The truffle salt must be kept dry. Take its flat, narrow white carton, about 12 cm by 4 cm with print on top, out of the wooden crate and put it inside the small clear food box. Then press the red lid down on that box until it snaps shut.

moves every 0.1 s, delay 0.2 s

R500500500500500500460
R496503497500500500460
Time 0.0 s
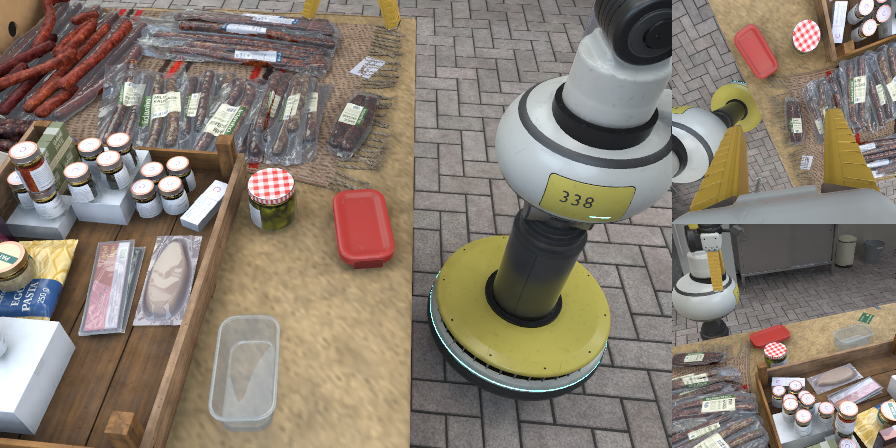C547 R501609467500600500403500526111e606511464

R489507493501501500460
R477513486502502499500
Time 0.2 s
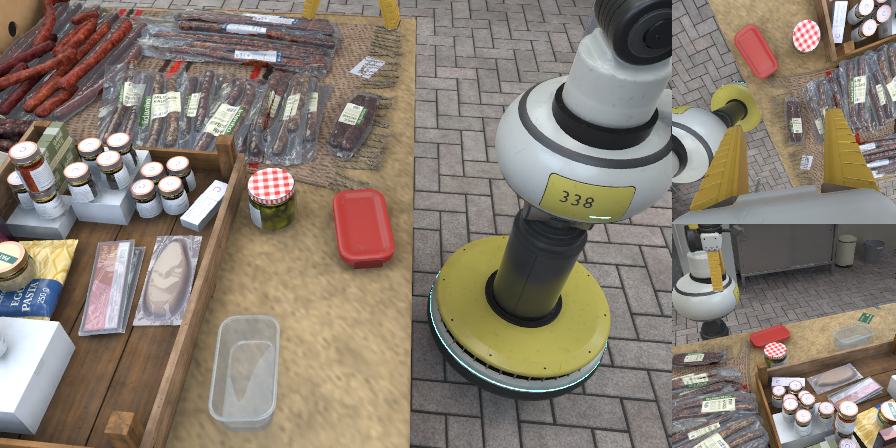C547 R501610466500600500403500526111e605511464

R468520480503502498460
R461524476503502498460
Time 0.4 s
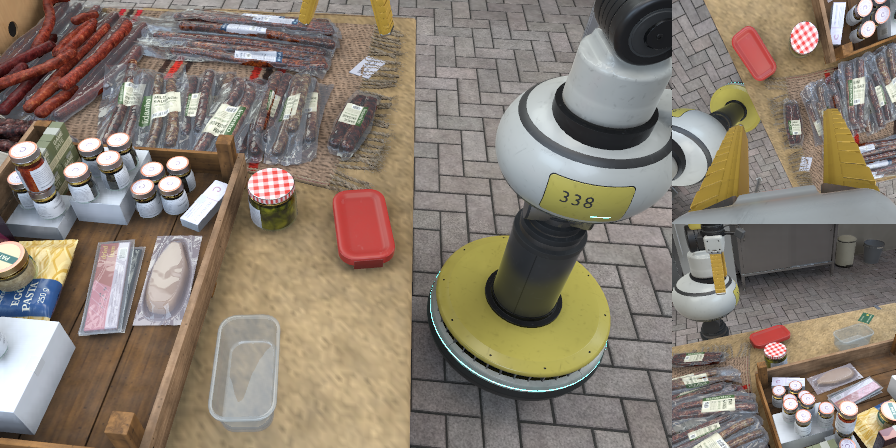C547 R497612464501600501404500527085e600512464

R458526473503503499471
R458526473503503499500
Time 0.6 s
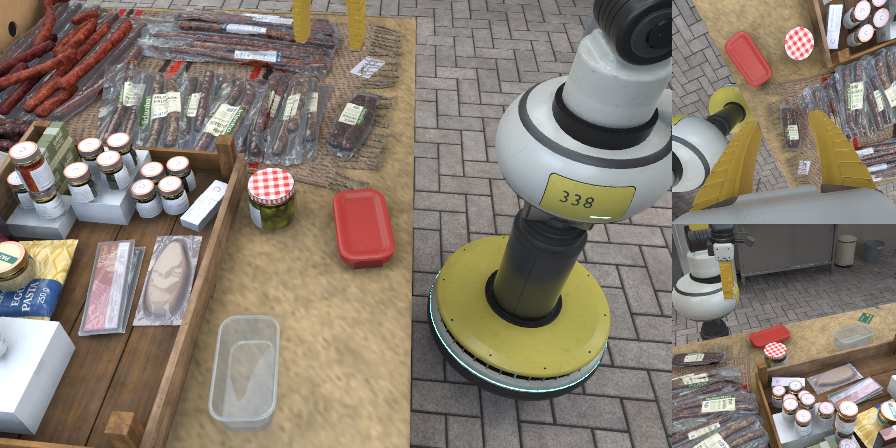C547 R488618459502600504404501528071e589515462

R457526473504503499500
R456527473503503499500
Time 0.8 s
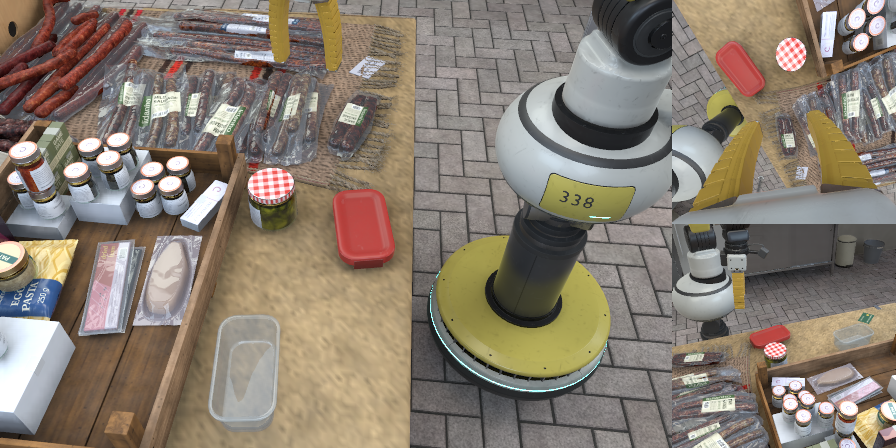C547 R480623453504600507405501531048e578519460

R459526474503503499500
R459526474503502499500
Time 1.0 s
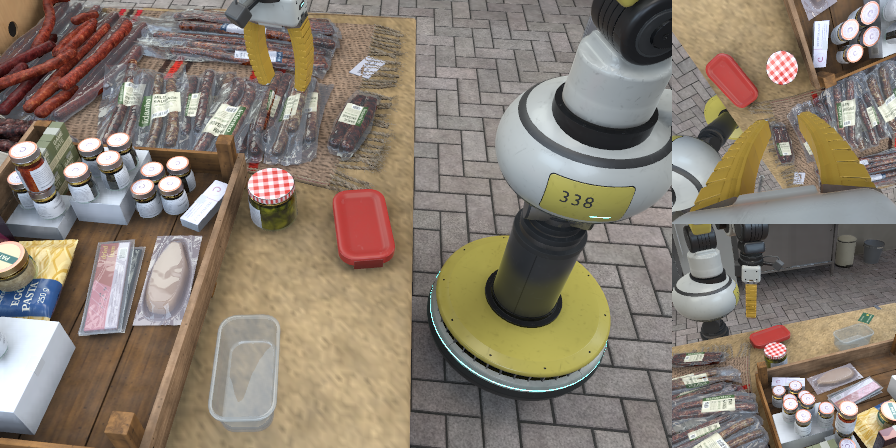C547 R470629447505599509406502533043e567525456

R458526473503502499500
R458526473503503499500
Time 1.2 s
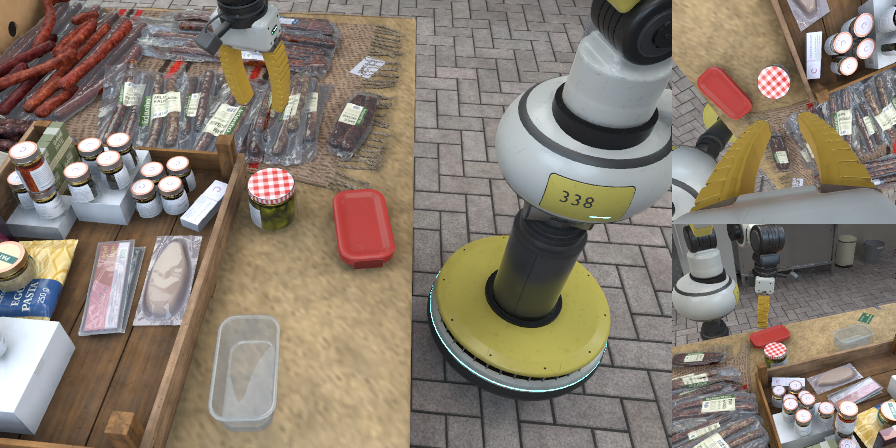C547 R461635441507599512406502535043e558532453

R457526473503503500500
R459528474503502500500
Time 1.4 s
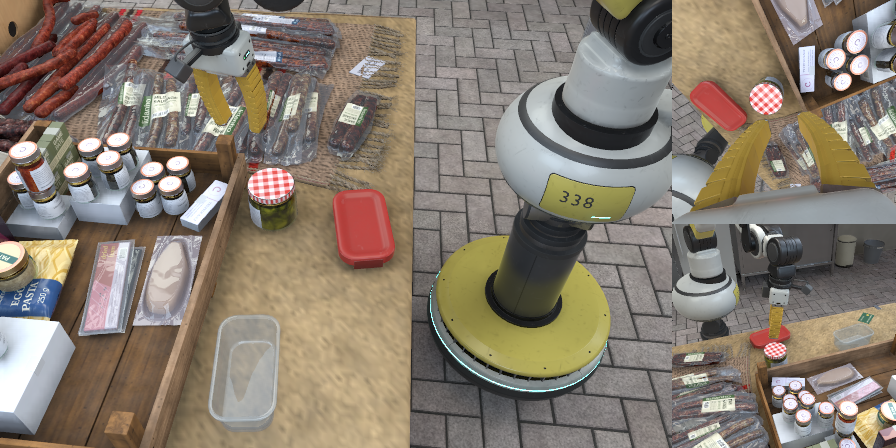C547 R452640435509599514407503537043e548542449

R461532476503502500500
R466537479502502500500
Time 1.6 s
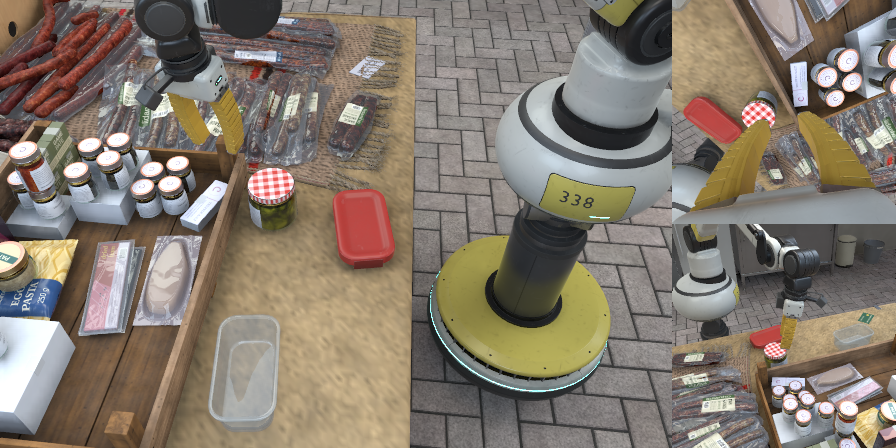C547 R444646429510598517408502539043e540553445

R472541483501501500500
R481537488
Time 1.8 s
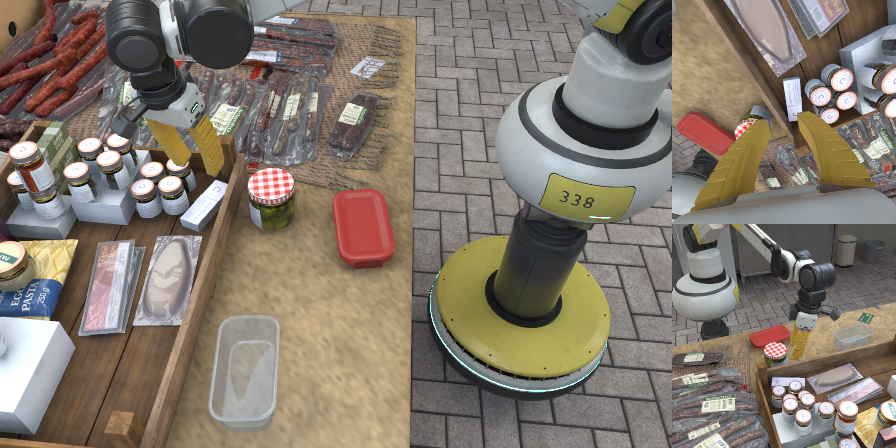C547 R436654425511598519408502540043e534566441

R488527493500500501500
R494515497
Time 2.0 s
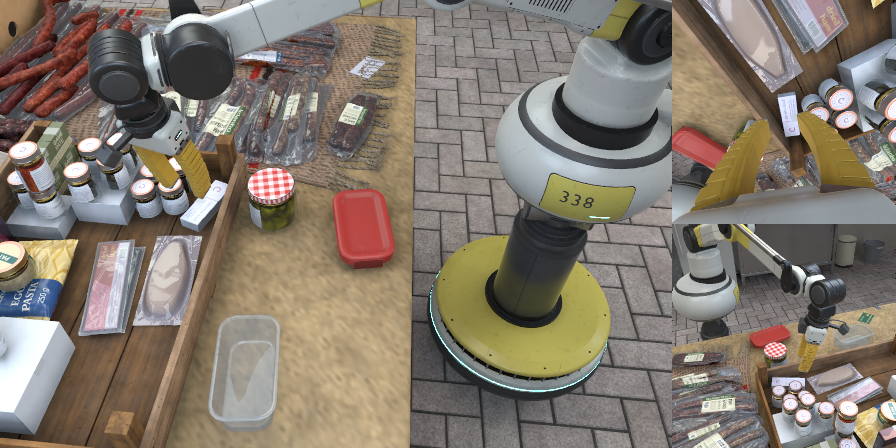C547 R432662422511597519409503540043e529579439

R498506499
hold
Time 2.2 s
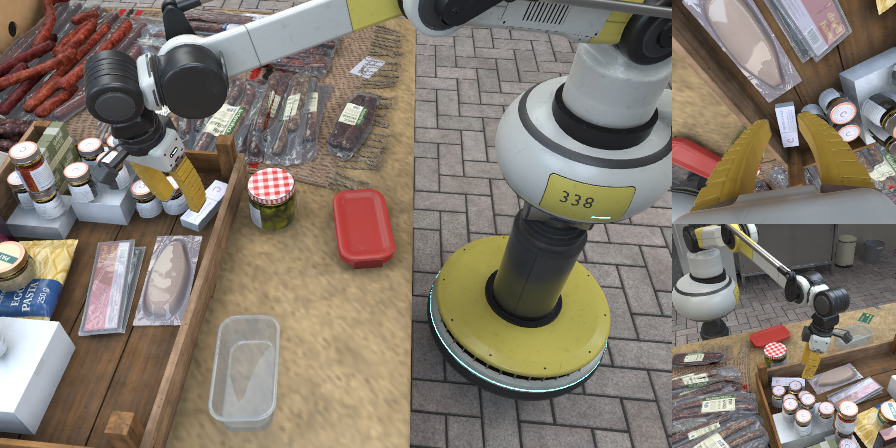C547 R430666421511598519409502541043e528584439

hold
R500501500
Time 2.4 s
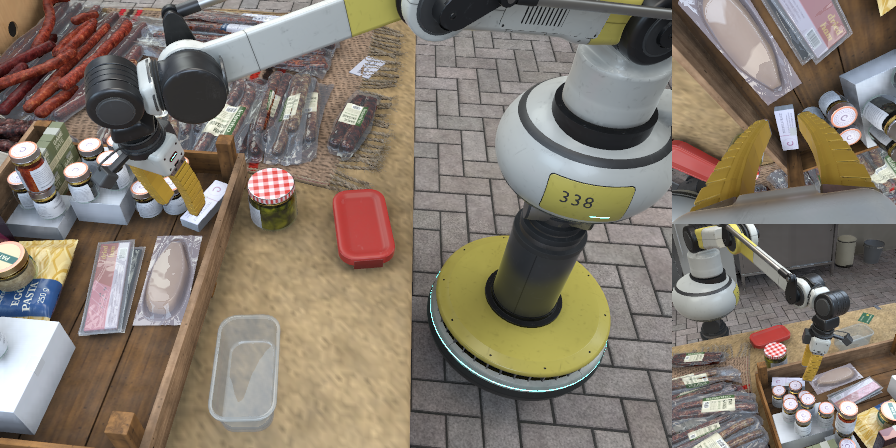C547 R430666421511598519409502540043e528583439

R500508500
R500515501
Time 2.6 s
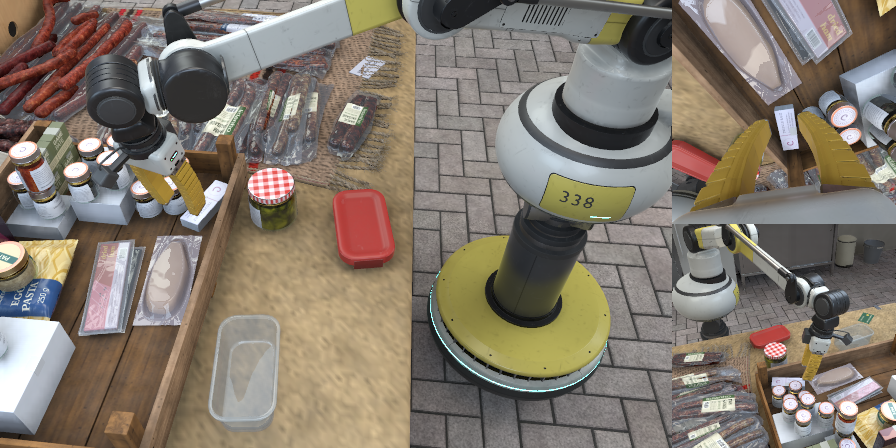C547 R430666421510598519409502540043e528583439

R500521501
R501524500
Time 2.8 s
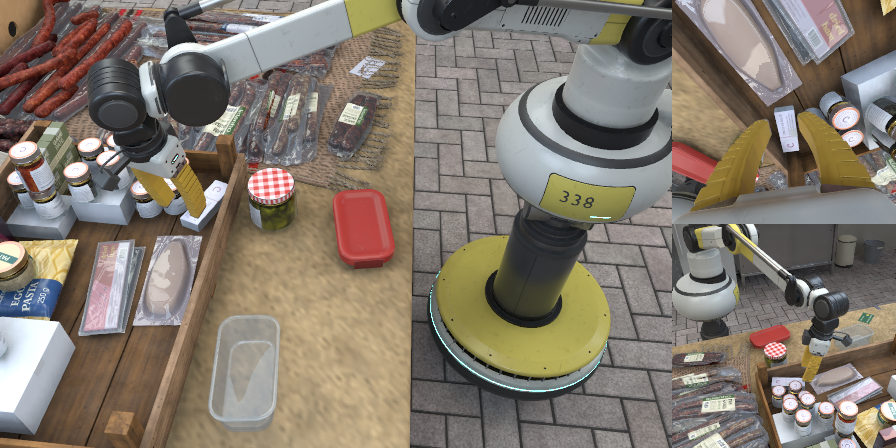C547 R430670421510598519409502540043e528585439

R500522500
R500517500
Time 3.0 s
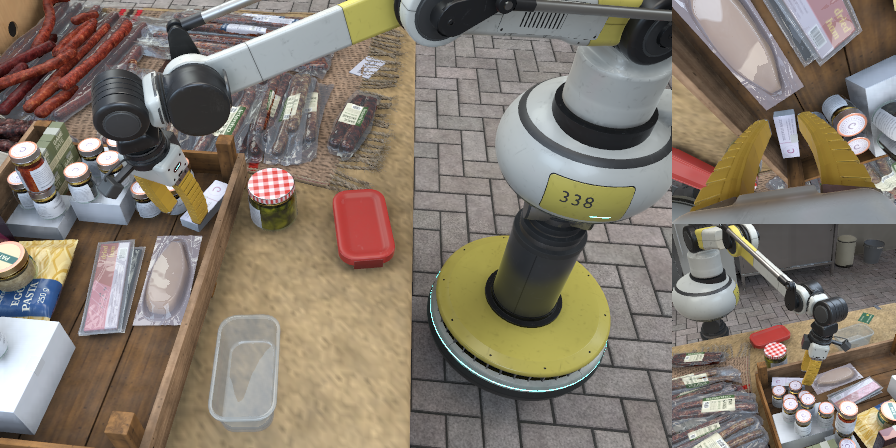C547 R431675421510598519409502540043e528587439

R501513501
R502508500501499499500
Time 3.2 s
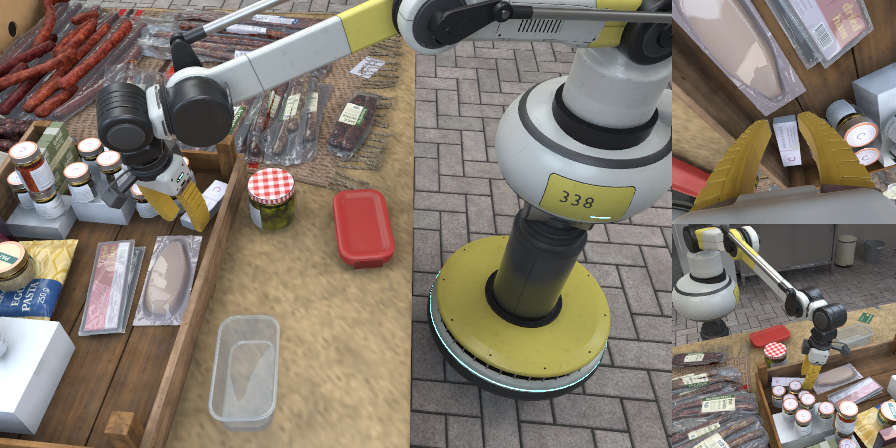C547 R430679421510598519409502540043e527590438

R503503501501498498500
R504501501501497498500
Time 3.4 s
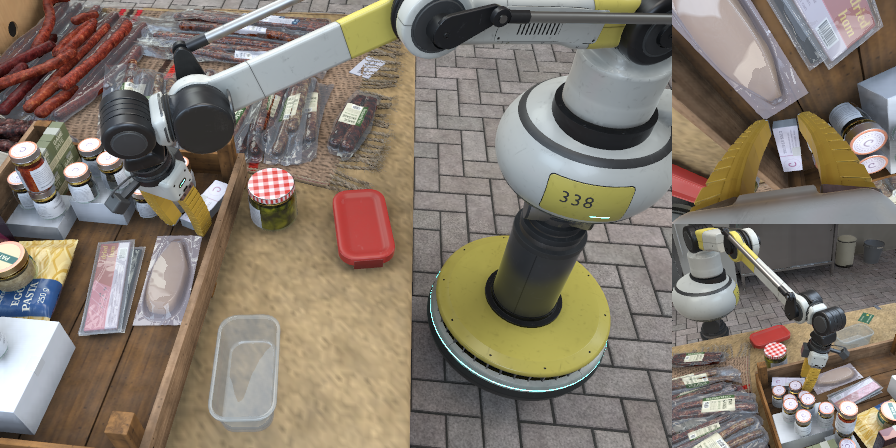C547 R431680421511597520408502540043e527591438

R504500502501497498500
R504500502501497498500
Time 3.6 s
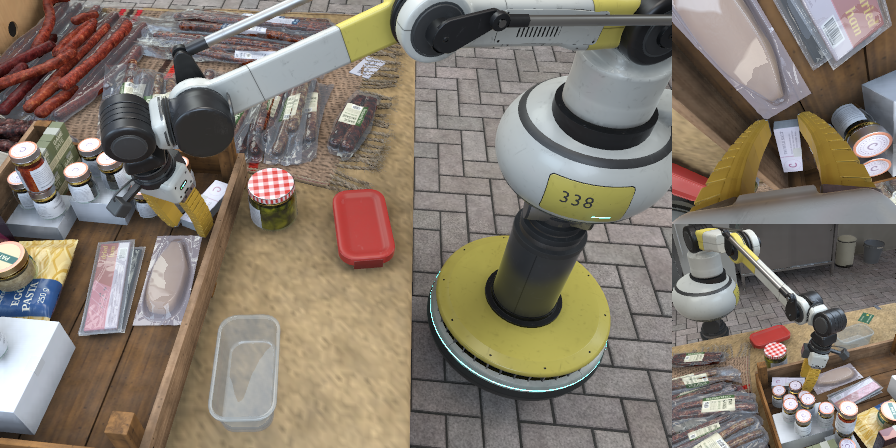C547 R432681422512597520408503538043e527591438

R504501503501497498500
R504500503501497499500
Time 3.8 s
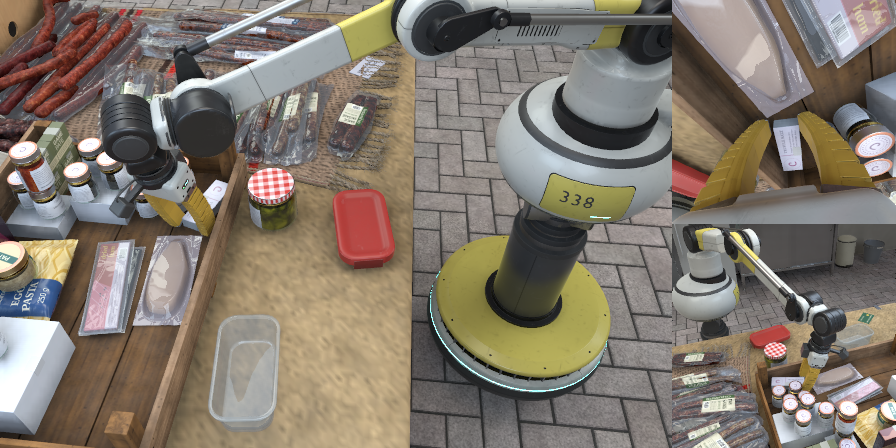C547 R433681422513597521407504536043e527591438

hold
hold
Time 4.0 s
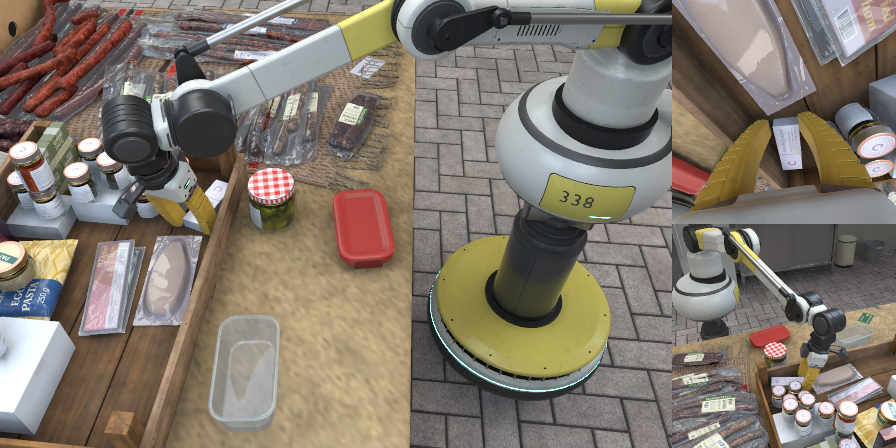C547 R433681423513597522406505534043e527590438

hold
R501500502500502499496
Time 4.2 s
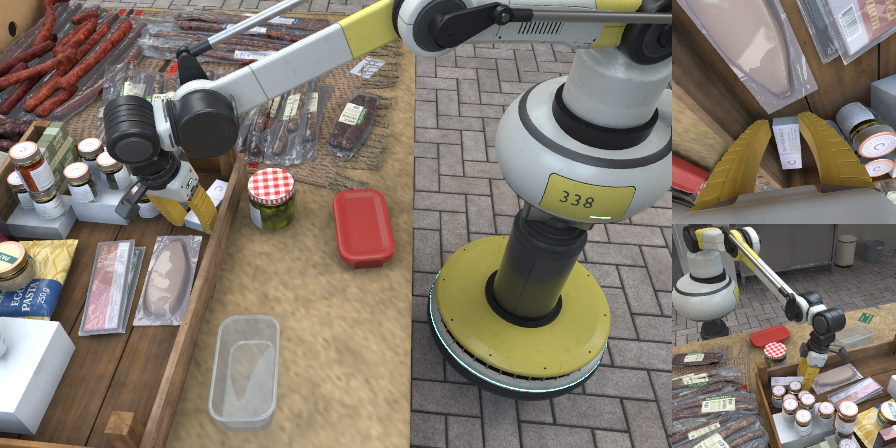C547 R434681423513597523406505534043e527590438

R502500503500504499500
R501500502500504500500
hold
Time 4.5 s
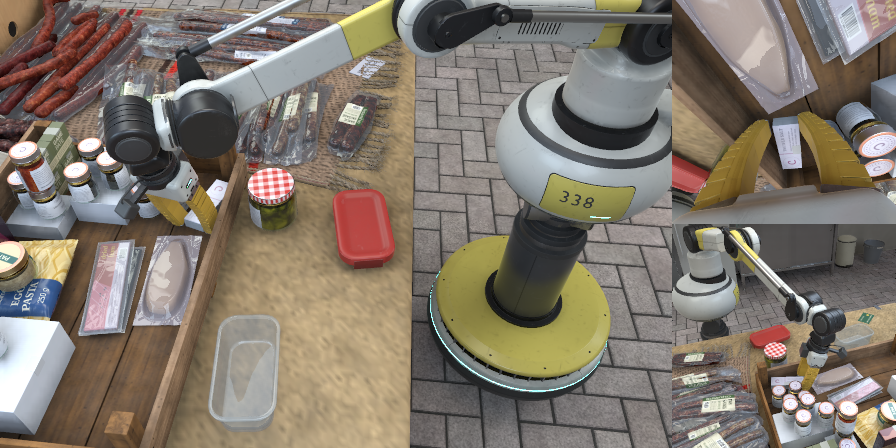C547 R434681423514596522407506535043e527590438

hold
hold
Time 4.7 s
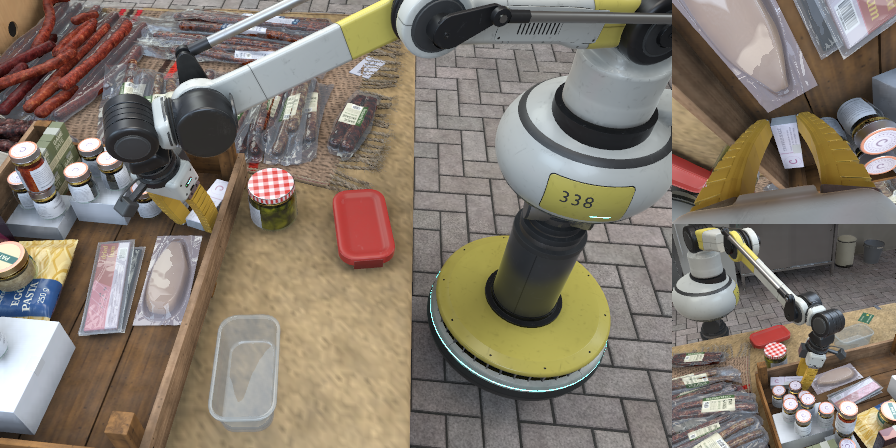C547 R434681423515596522408505538039e527590438

hold
R500500500500500500492
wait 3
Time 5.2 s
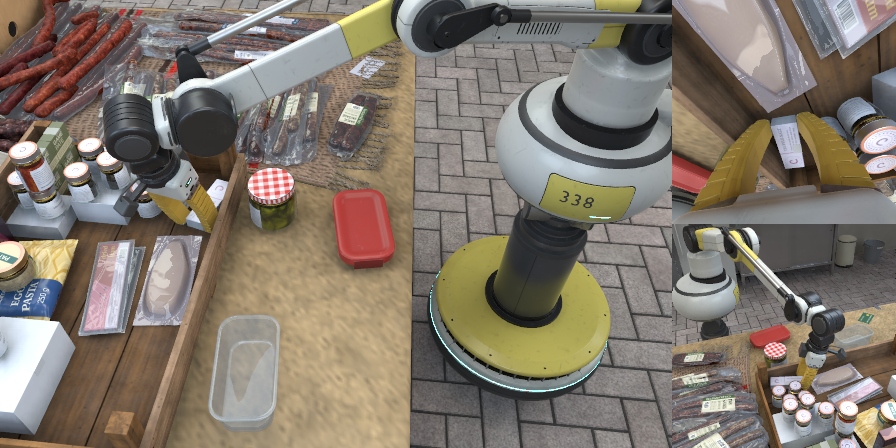C547 R434681423515596522408505538039e527590438

hold
hold
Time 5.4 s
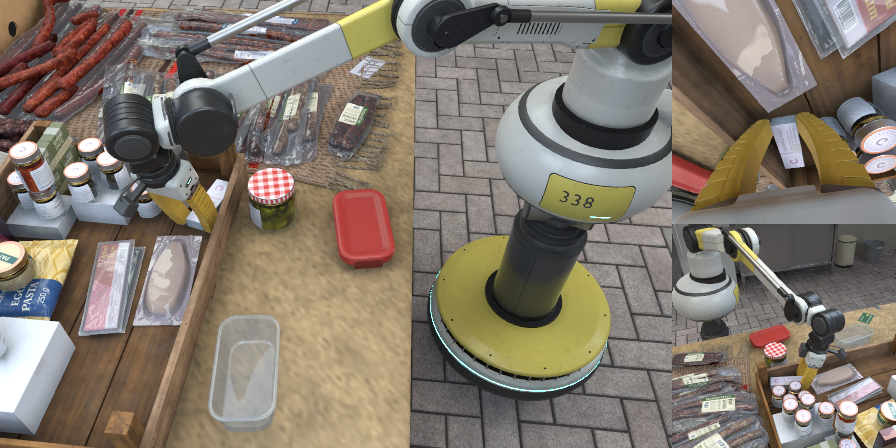C547 R434681423514596522408505538036e527590438

R500496500
R499487499500500500495
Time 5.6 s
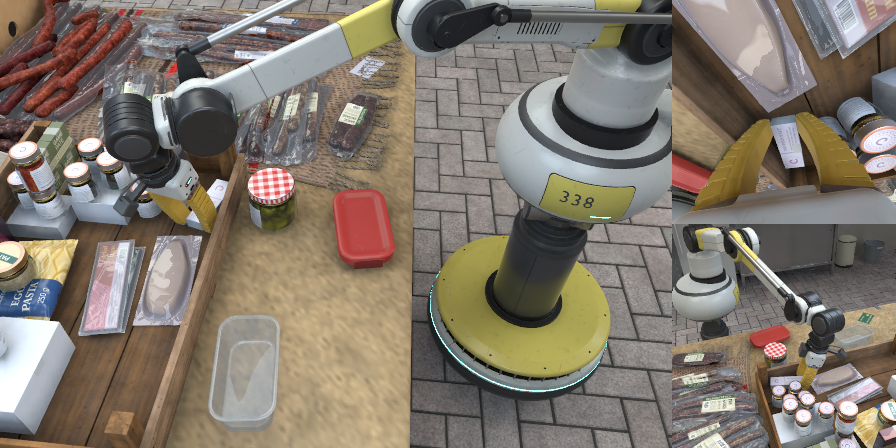C547 R434681423514596522408505538036e527590438

R499475498
R499463496
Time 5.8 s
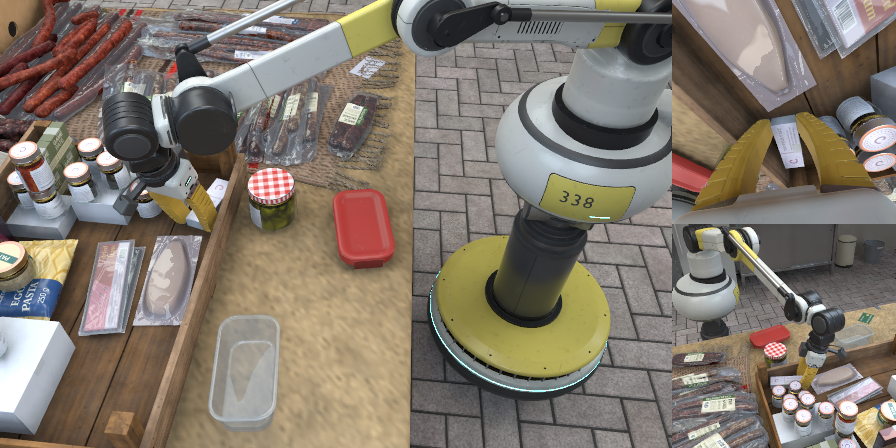C547 R434678423515596522408505538036e527589438

R499457494
R500456491499499500500
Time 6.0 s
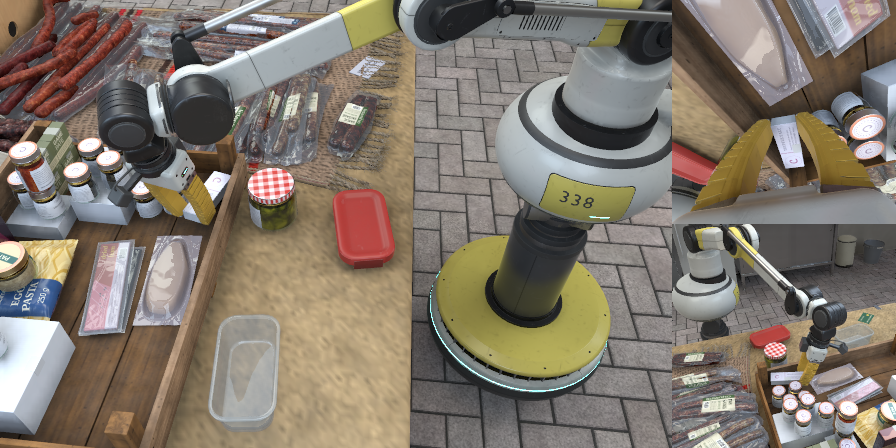C547 R434671422515596522408505538036e528585438

R504460482497497501500
R510469470495496502500
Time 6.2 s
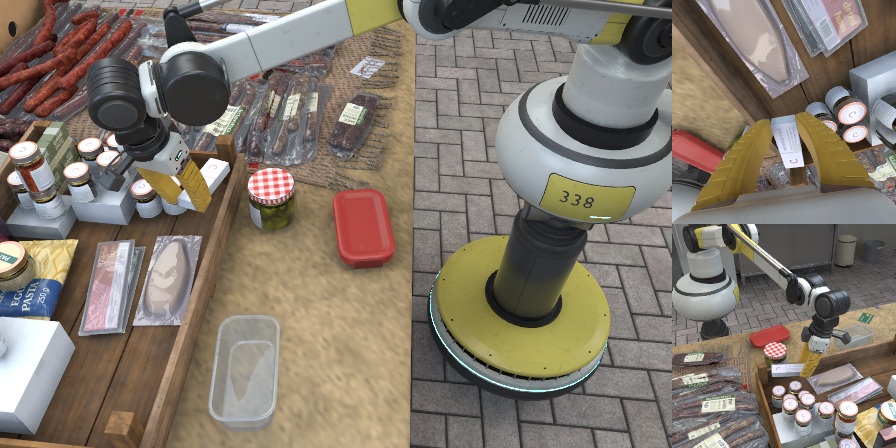C547 R433661421514597522407506537036e529581438

R516481458493494502500
R519491451491493503500
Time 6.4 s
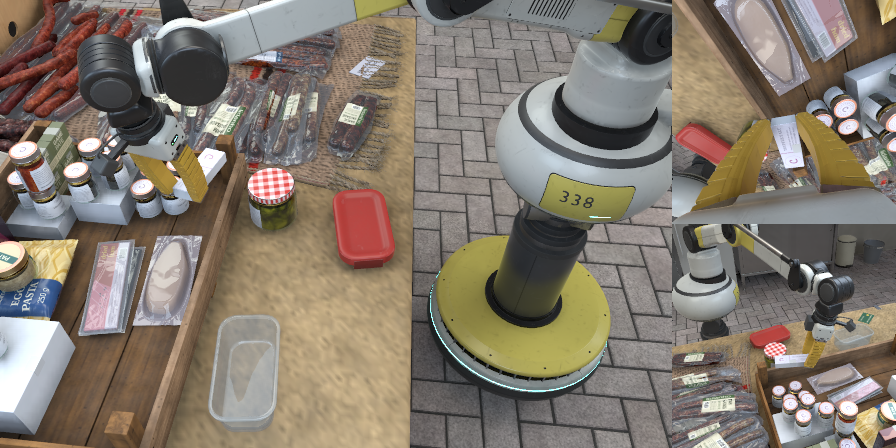C547 R435654415512597519406505534036e532574437

R521497448490492503500
R521499448490492503500
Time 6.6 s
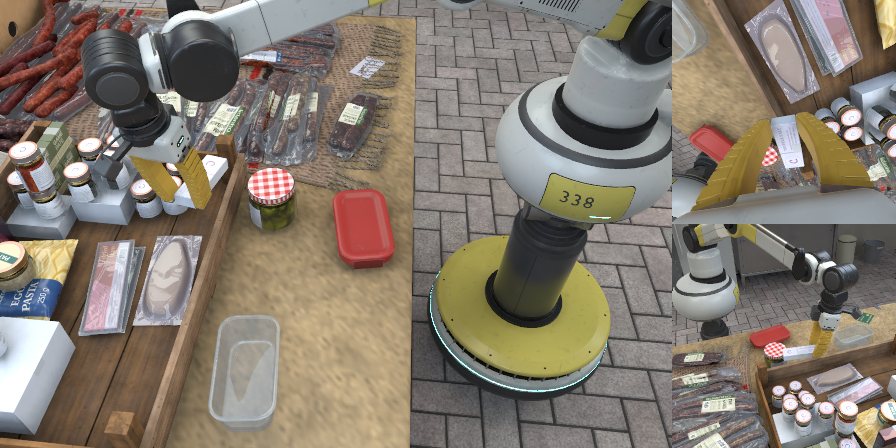C547 R439652404510599513404505529036e535567434

R521500447489492502500
R521499448489492502500
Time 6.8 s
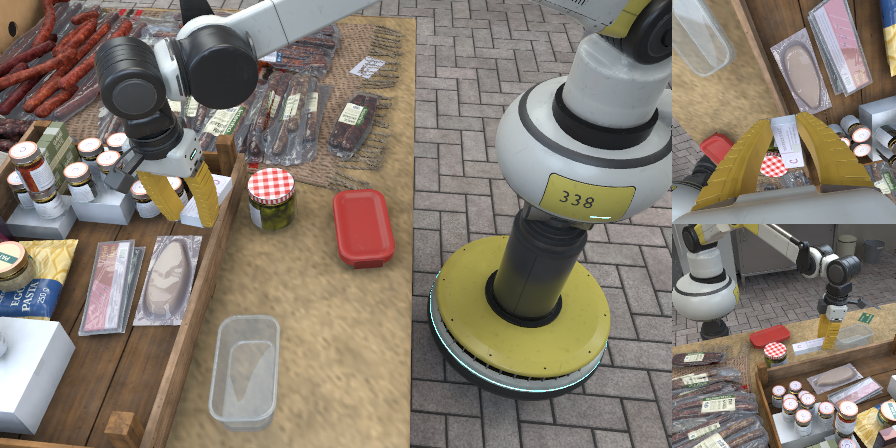C547 R444652393506600507403505523036e539562431

R520499448489492503500
R520499448490492503500
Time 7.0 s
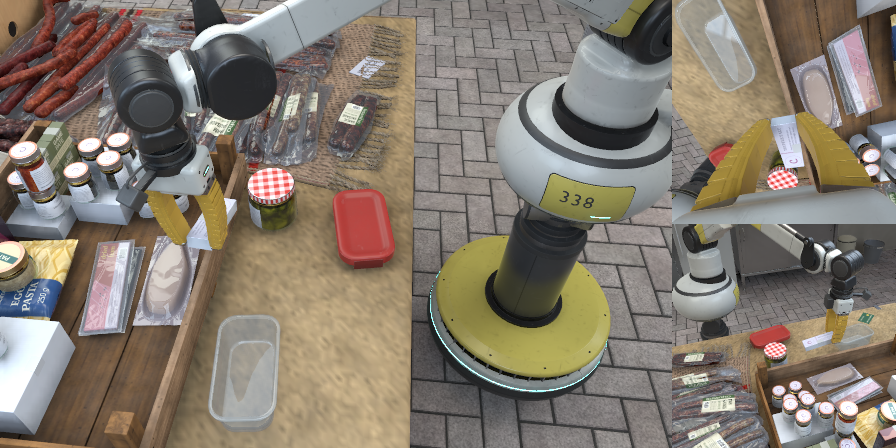C547 R449652382505600499401505516036e542559429

R521499448490492503500
R521499448490492503500
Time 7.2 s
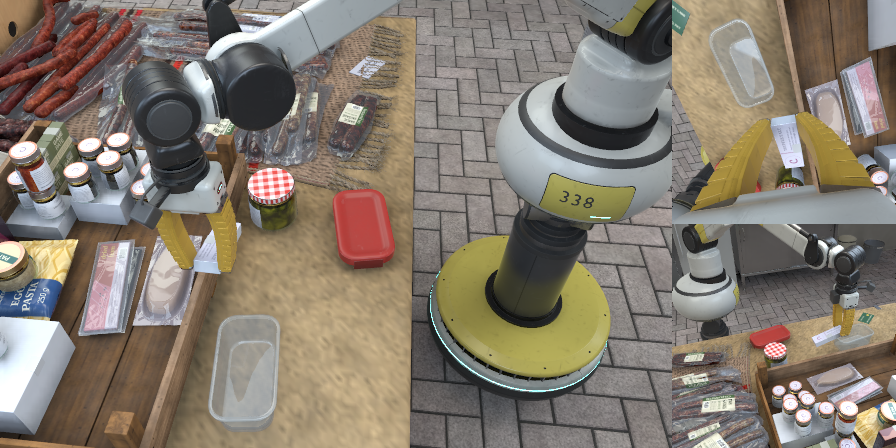C547 R453651371503600493401503510036e545557426

R520501450490493502500
R519505452492494501500
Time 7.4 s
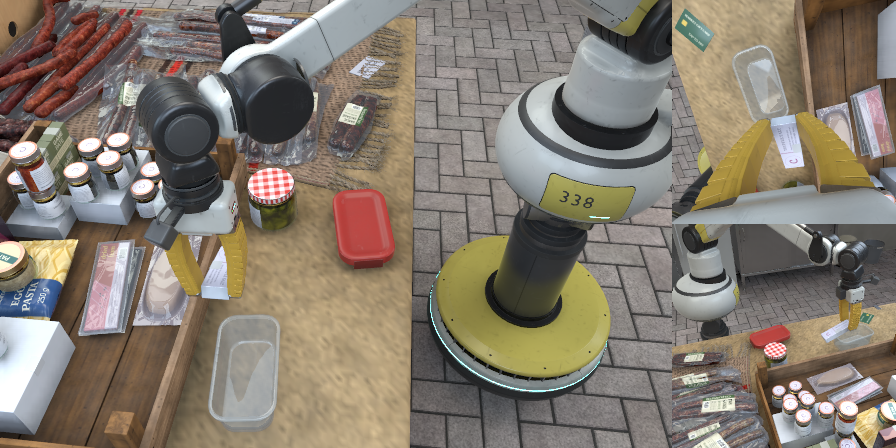C547 R458651360501599486400502504036e548555423

R515508460494496501500
R511508472
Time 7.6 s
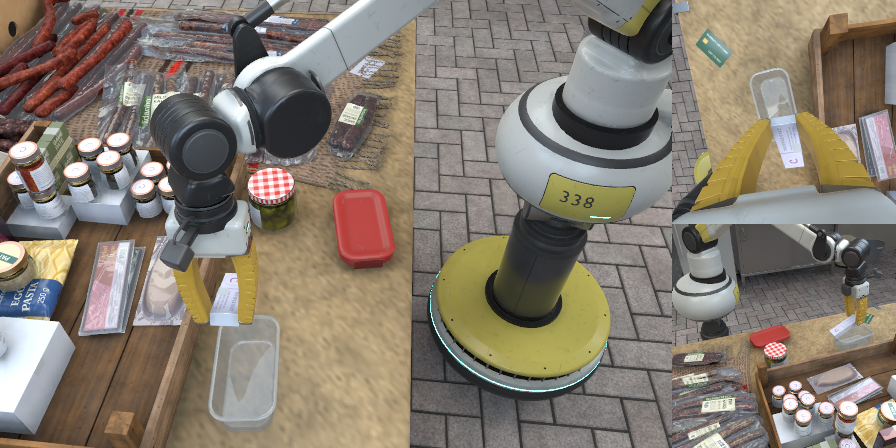C547 R462652350501598480400501499036e549556420

R506506485
hold
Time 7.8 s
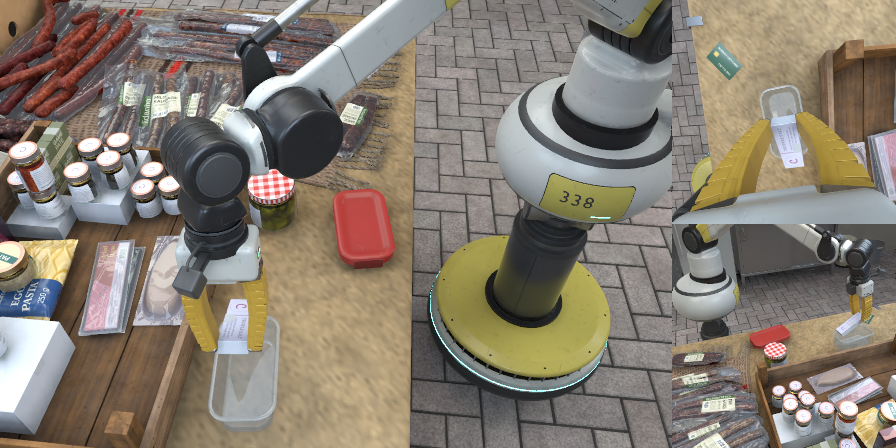C547 R465654343501598478400500498036e550557418

hold
hold
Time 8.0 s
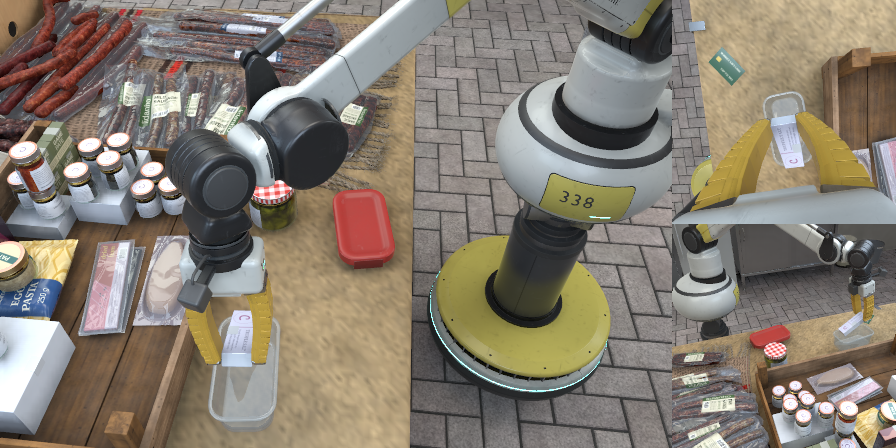C547 R465655342501597478400500498036e550558417

hold
R500508500
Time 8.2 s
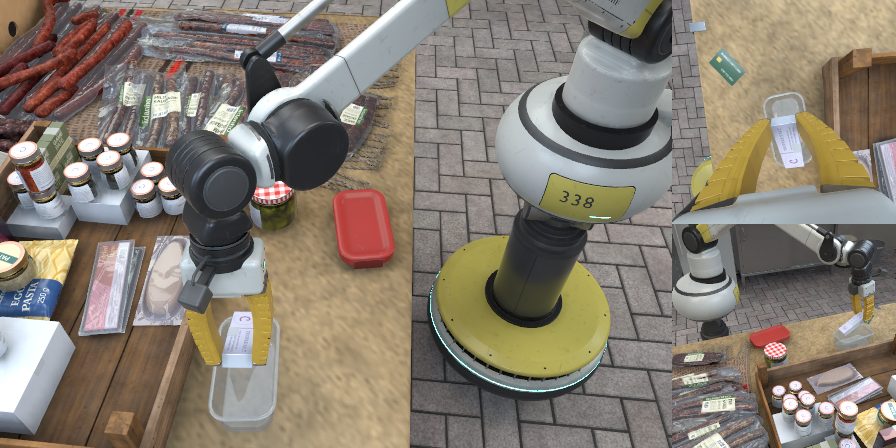C547 R465655342501597477400500498036e550557417

R500517500
R499526500
R499528500501500500500
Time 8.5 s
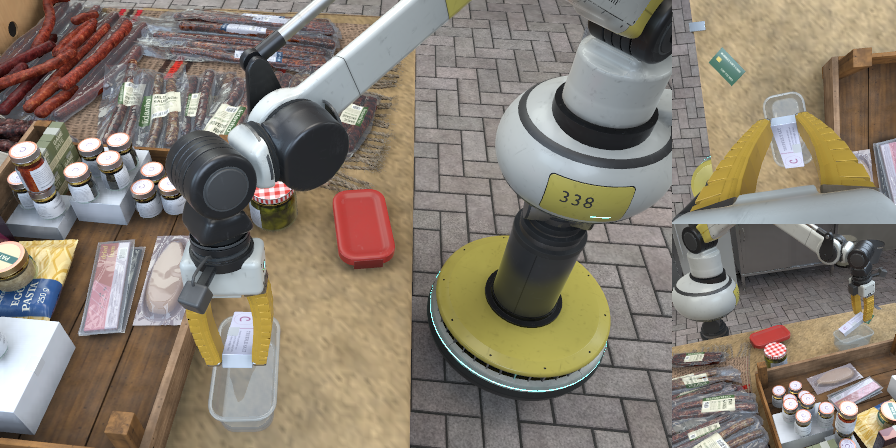C547 R465657342501597477400500498036e549559416

R500525500
R500521500
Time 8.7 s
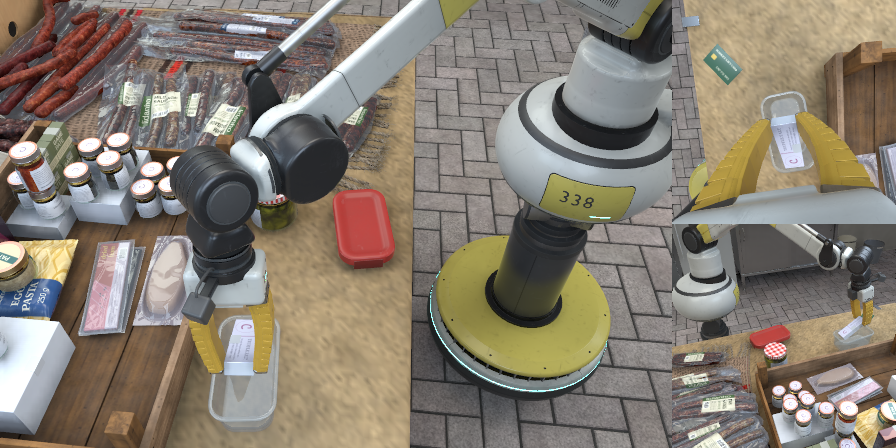C547 R465663342501597477400500498036e548562415

R500516500
R500511500
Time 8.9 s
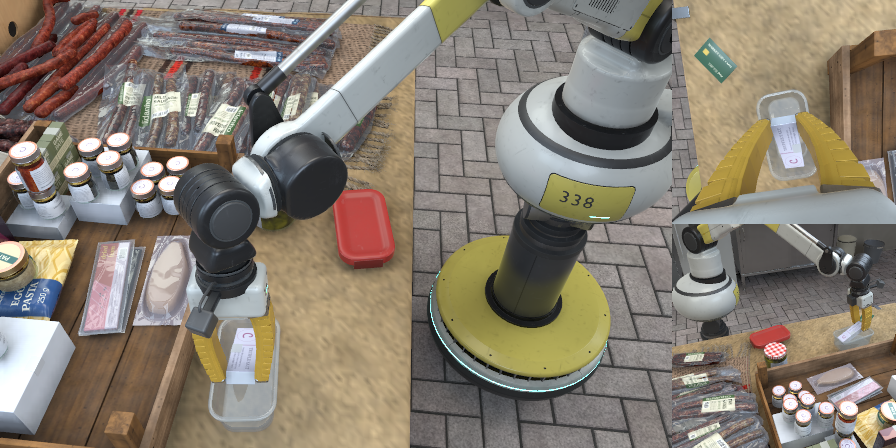C547 R465668342501598478400500498036e547565415

hold
R500502500
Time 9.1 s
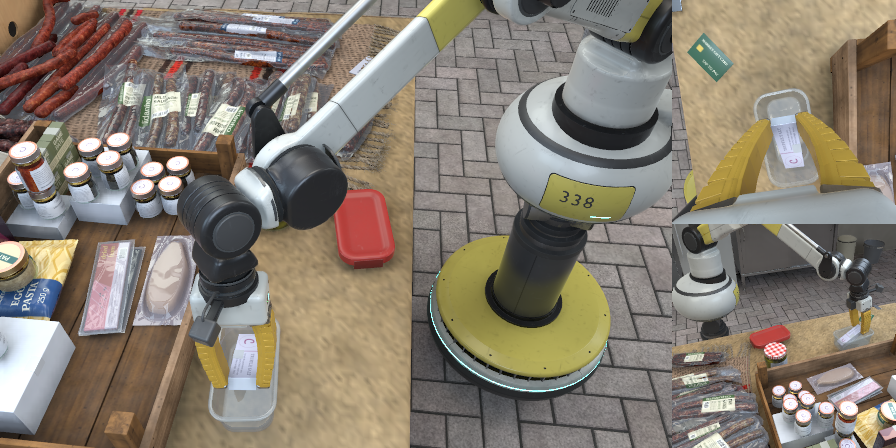C547 R465671342501598478400500498036e547566414

R500501500
hold
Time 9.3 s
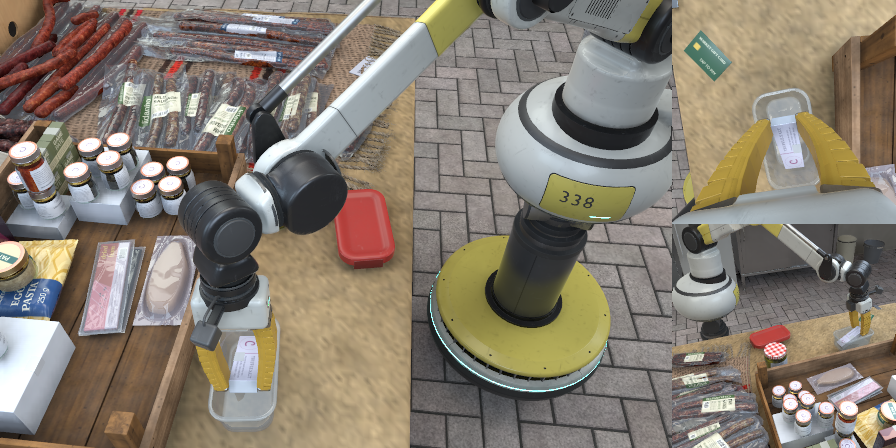C547 R465672342501598478400500498036e546566414

R500500500500500500510
R500500500500500500507
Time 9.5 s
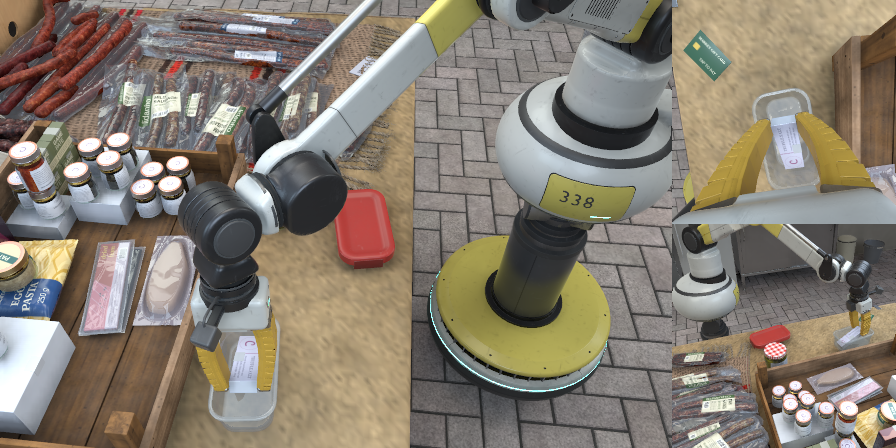C547 R465672342501598479400500498036e546566414

hold
hold
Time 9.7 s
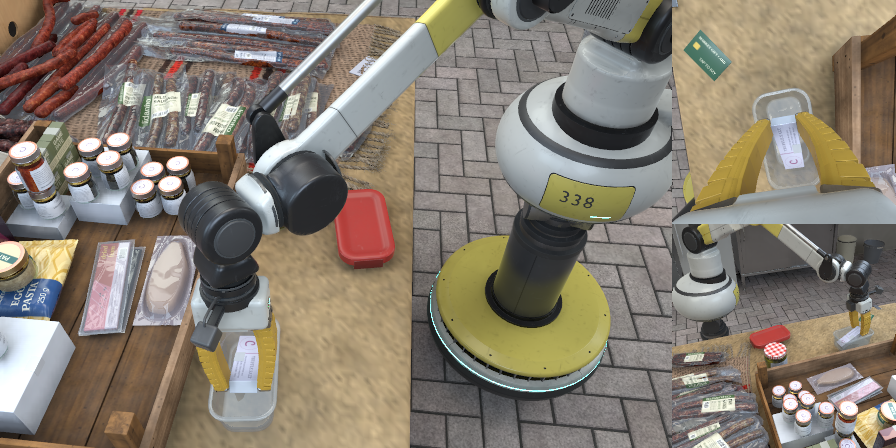C547 R465672342501598479400500498036e546567414

hold
R500500500500500500497
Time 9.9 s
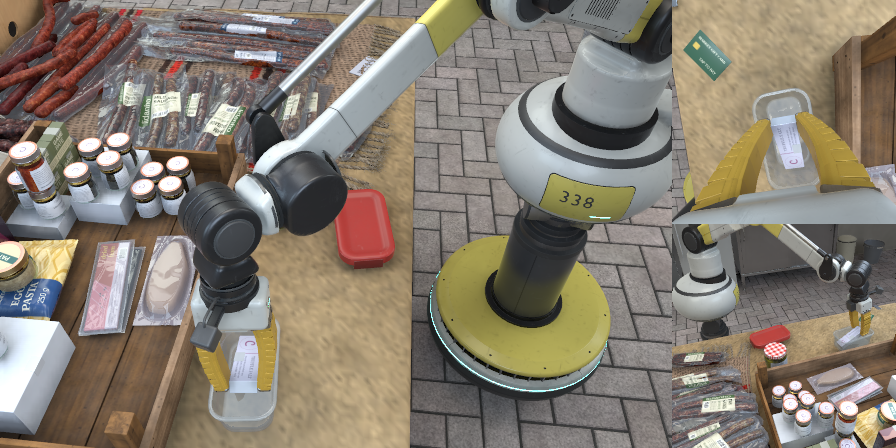C547 R465672342501598479400500498042e546566414

hold
hold
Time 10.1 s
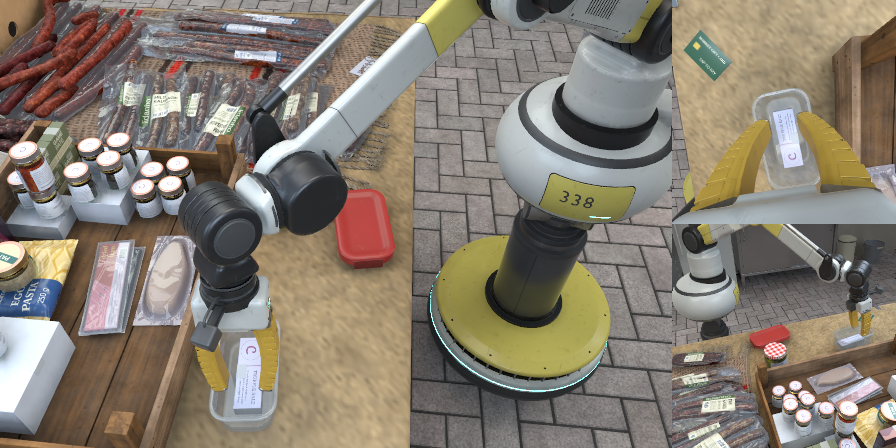C547 R465672342501598479400500498039e546566414

hold
R500495500
R500489500
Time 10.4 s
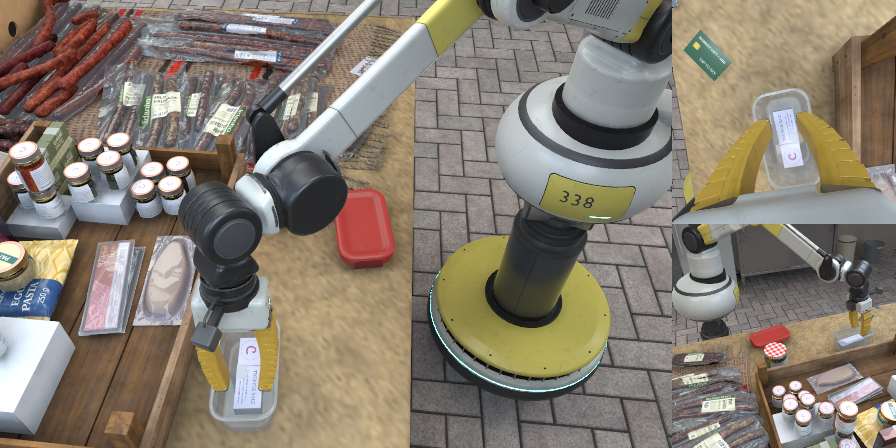C547 R465672342501598479400500498039e546566414

R500484500499500500503
R500483500
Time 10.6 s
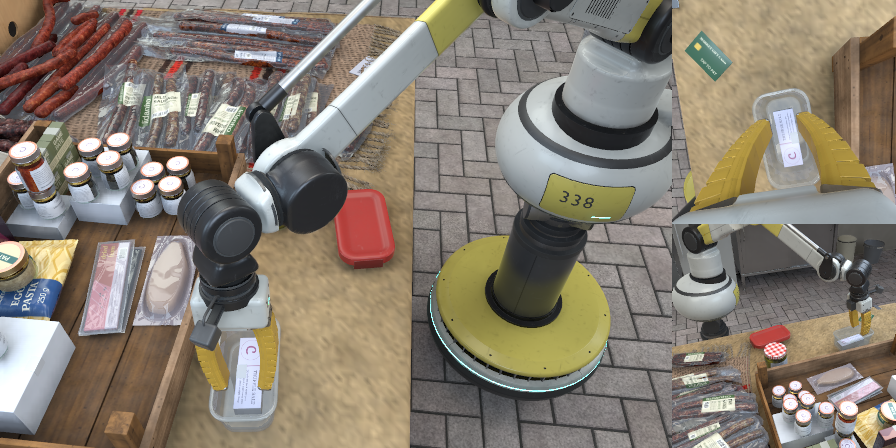C547 R465670342501598479400500498039e547565414

R500488500500500500500
R500496500
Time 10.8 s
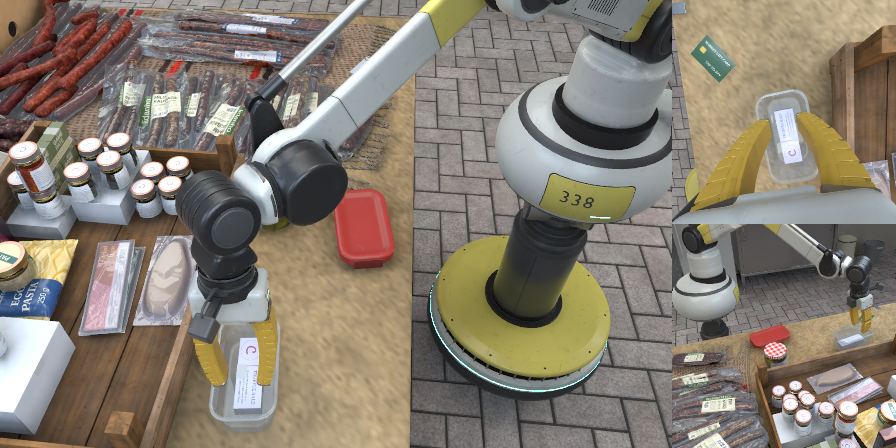C547 R465666342501598478400500498042e548563415

hold
hold
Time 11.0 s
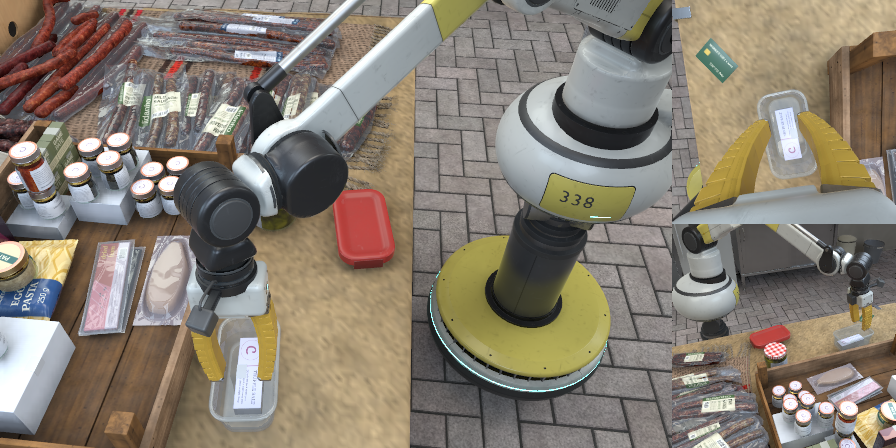C547 R465665342501598478400500498043e548563415

hold
hold
R506497511500500500540
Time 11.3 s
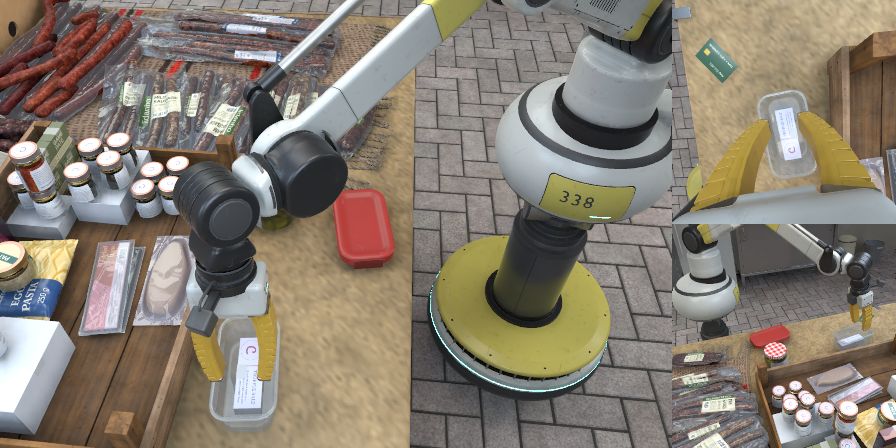C547 R465665342501598478400500498043e548563415

R513494524500500500540
R519494536501499500540
